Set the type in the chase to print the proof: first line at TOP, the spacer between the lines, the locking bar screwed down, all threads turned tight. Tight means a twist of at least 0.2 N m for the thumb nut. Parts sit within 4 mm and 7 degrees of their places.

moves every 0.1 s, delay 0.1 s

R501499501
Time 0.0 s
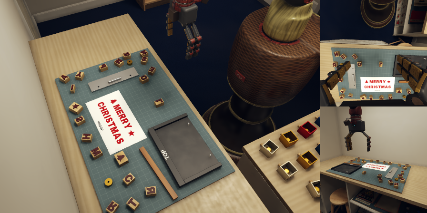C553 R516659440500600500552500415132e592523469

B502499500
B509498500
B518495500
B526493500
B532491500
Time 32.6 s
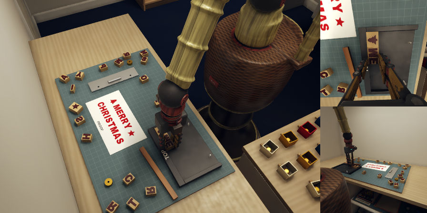C553 R506706364499600500589501545033e546552413

hold
hold
hold
hold
hold
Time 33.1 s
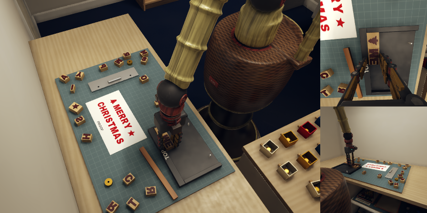C553 R506706365499600500589501545040e546552413

hold
R501491501
R500485501500500500504
R499484499500505500500
R499489497500512499500
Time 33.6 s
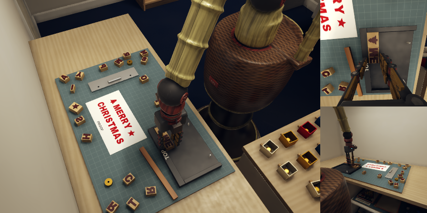C553 R506703364499600500589501545040e547550414

R497493491500524500500
R495495486500535500500
R493496483500544500500
R492495481500549500500
R492496480500552500500
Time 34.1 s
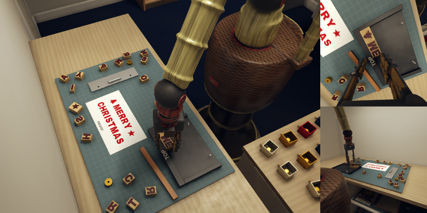C553 R504700359499600500600501497044e547551413

R492496480499553500500
R492497480499553500500
R493497480500553500500
R493498479500553500500
R492498479499553501500
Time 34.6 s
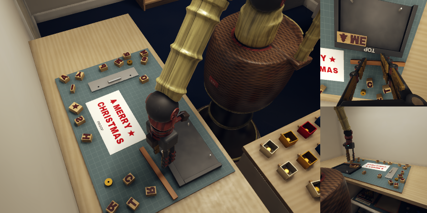C553 R500699347500600501555500417044e545556407

R492499480499553501500
R492500481499553500500
R492500480499553500500
R492500480500553500500
R493501480500553501500
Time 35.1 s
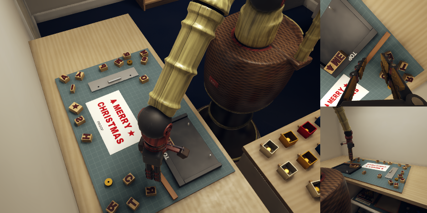C553 R495699336501600500463500407044e542562402

R493502480500552501500
R493501481499548501500
R494502485499541501500
R497503490499530501500
R498504494499518500500
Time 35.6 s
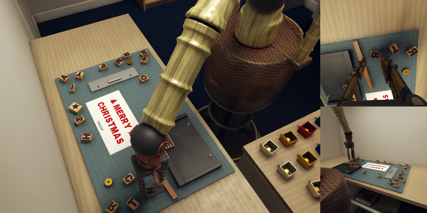C553 R491701325500600500404500470044e540570396

R499502498499508500500
hold
hold
R501497502500500500500
hold
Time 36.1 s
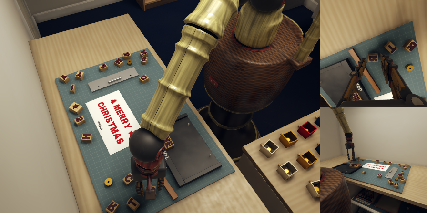C553 R491703323500600499401500487044e540572395

R500498501
hold
R501501501
R502504501
R502508501
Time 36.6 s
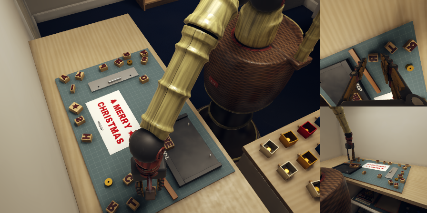C553 R491704323500600500401500487044e540572394

R500508501
R500507502
R500504502
R501501502
hold
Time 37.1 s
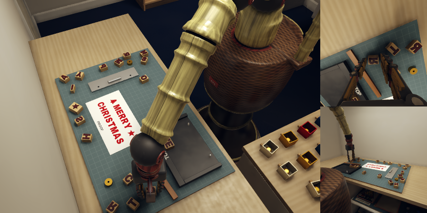C553 R491708323500600500401500487044e539575393

R501498502500501500486
hold
hold
hold
hold
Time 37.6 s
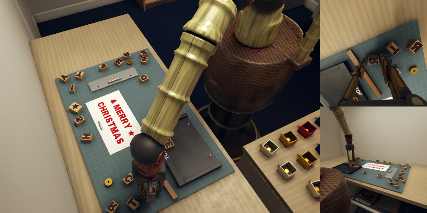C553 R491708323500600500401500488038e539575393

hold
hold
R500498501499500500495
hold
hold
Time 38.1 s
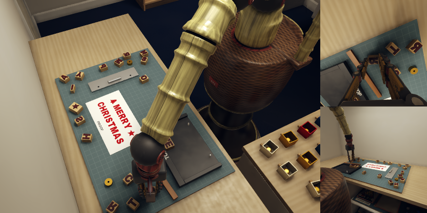C553 R491708323500600499401500488033e539575393

hold
R501492501
R501485501
R501479501
R501478502500499500500
R501482503500494500500
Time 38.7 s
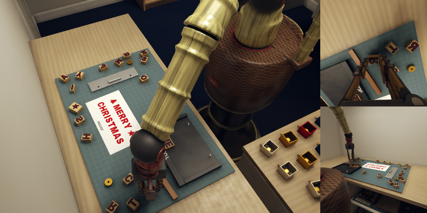C553 R491703323500600499401500488033e540572395

R502488506501488500500
R504492510501477499500
R507493513500465499500
R509495517500456499500
R510494520500450500500
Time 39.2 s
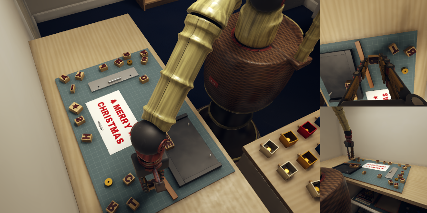C553 R493698326501600500410500456033e542567397

R511495520500448500500
R511495520500447500500
R510497520501447499500
R510497520501447499500
R510497519500447500500
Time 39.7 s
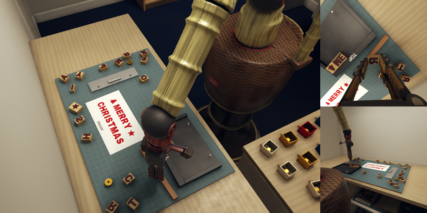C553 R498696336500600500482500402033e545560403

R510497519500447500500
R511498520500447500500
R511499520500447499500
R510499520500447499500
R509499520500447500500
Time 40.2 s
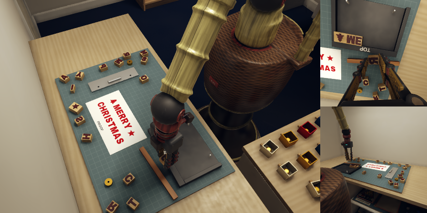C553 R503696346500600500571500430033e548554408

R510500520500447500500
R511500520500448500500
R510501518500452500500
R508502515500459500500
R505503511500471500500
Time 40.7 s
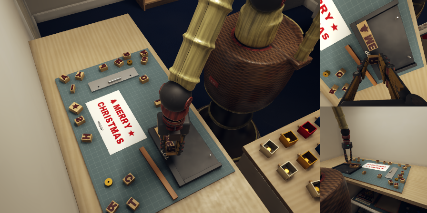C553 R508697355499600500600501508033e550550413

R503503507500482500500
R502502504500491500500
hold
hold
R501504502
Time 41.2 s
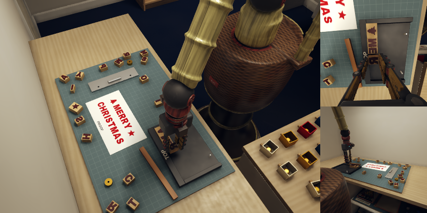C553 R510699359499600500589501545033e550549414

R501510502
R501513501
R500510500
R500507502
R499504503
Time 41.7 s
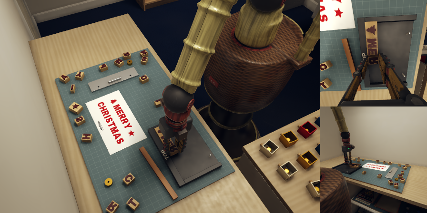C553 R510704359499600500589501545033e549552411

R498501503
R498499502500500500510
R499498501500500500507
R499498501
hold
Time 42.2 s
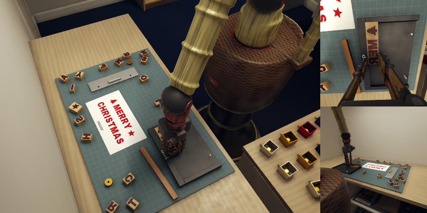C553 R509706359500600500589500545033e548554411

hold
hold
hold
hold
hold
R501491502
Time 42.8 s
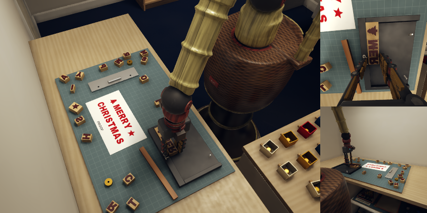C553 R509706359499600500589501545040e548554411

R500484501500500500504
R495481496500499500500
R490484491500497500500
R480488480500493500500
R470491470500490500500
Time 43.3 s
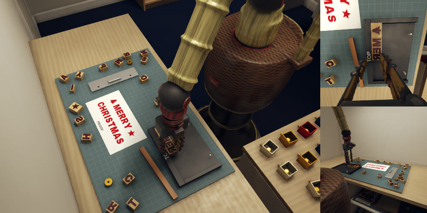C553 R506699356499600500588501548044e549551412

R461493462500488500500
R457495458500487500500
R455497456499487500500
R455498456499486500500
R455500456499486501500
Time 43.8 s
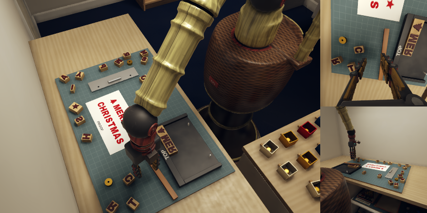C553 R485697334500600500575499566044e539564403

R456502456499487501500
R460504460498488501500
R466506465498489501500
R476509476499492501500
R486511487499495501500
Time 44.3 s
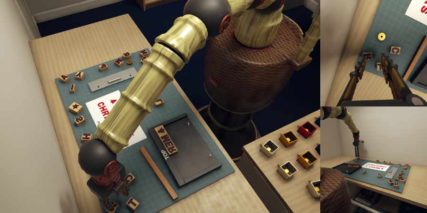C553 R464700312501600500558499582044e527592391

R495507495
hold
R501497502
hold
R501500502
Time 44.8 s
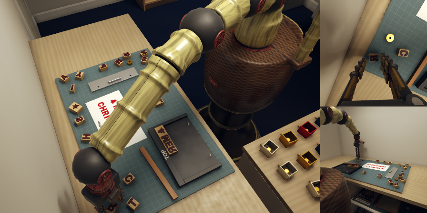C553 R461702310500600500555500583044e525601389

R501502502
R501505502
R501507502
R501509502
R501506502
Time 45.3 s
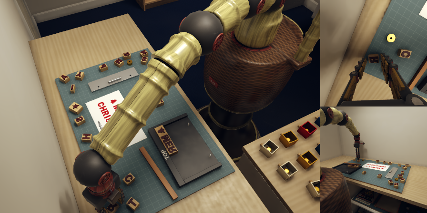C553 R461706310500600500556500583044e525603388

R501503502
hold
hold
R501498502500500501486
hold
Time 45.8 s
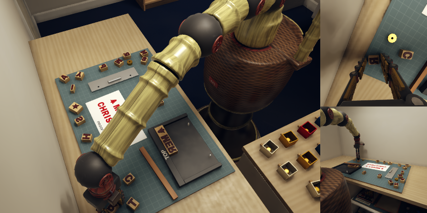C553 R461708310500600500556500583044e525605388

hold
hold
hold
hold
hold
R501497502499500500495
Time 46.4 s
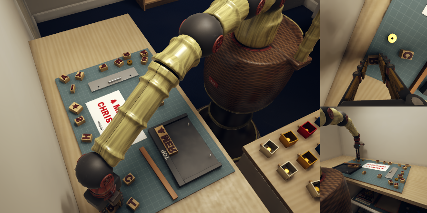C553 R461708310499600500556501583033e525604388

hold
hold
hold
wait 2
R502492502
R502485502
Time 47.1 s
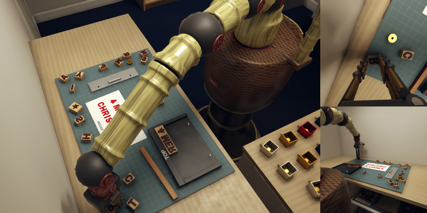C553 R461708310499600499556501583033e525604388

R501478502
R502478503
R505479506500501500500
R512482511500503499500
R523485520500506499500
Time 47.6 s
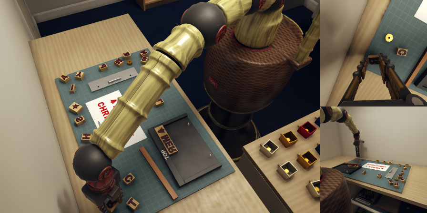C553 R462700310499600499556501583033e526596390

R534488529501509500500
R543491537501512500500
R548492540500513500500
R549495542500514499500
R549497542501514499500
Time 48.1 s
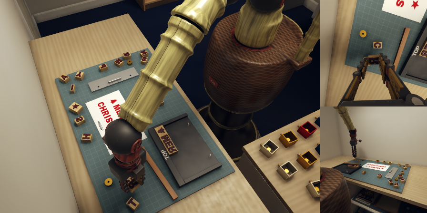C553 R477695323499600499568502573033e536570399

R549500542501514499500
R548501541501513499500
R544503538501512499500
R538505533501511499500
R527508524501508499500
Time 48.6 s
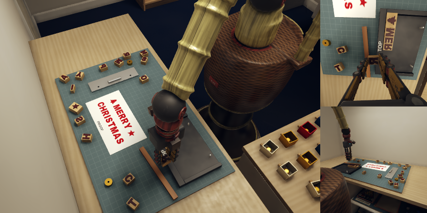C553 R505695347498600499585502553033e549553409

R516510515501504499500
R507507507500502499500
hold
hold
hold
